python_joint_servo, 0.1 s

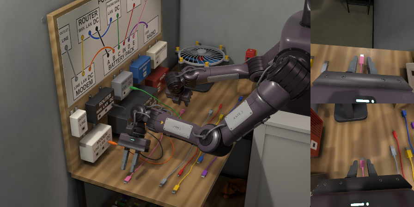R joints 35 14 -37 61 -13 -100 125, 582 -257 53, 0 -57 -82, -100 0 0, 27. L joints 37 14 -43 59 18 -98 99, 589 271 53, 0 58 -82, 100 0 0, 27. Torso joints 810. Base. Camera -55 1396 1085, 37 -78 -50, -91 -42 -1
right.servo_j([0.617, 0.236, -0.640, 1.068, -0.235, -1.738, 2.190])
right.gripper.move(0.027)
left.servo_j([0.638, 0.244, -0.758, 1.029, 0.309, -1.713, 1.728])
left.gripper.move(0.027)
torso.move(0.810)
base.move(0.000, 0.000, 0.000)

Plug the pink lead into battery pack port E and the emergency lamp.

right.servo_j([0.633, 0.222, -0.666, 0.988, -0.215, -1.683, 2.198])
left.servo_j([0.633, 0.221, -0.755, 0.964, 0.310, -1.658, 1.735])
